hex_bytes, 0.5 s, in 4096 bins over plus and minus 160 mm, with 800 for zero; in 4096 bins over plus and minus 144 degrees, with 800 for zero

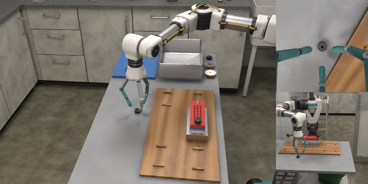R -38 839 1146, 0 100 0, 97 0 -24, 53, tips 0 -33 199, 28 17 199, -28 17 199. Camera 889, -2 56 83, 100 4 0

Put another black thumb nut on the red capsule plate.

8367E7807800800800B4480080D8007F17FF804800800800
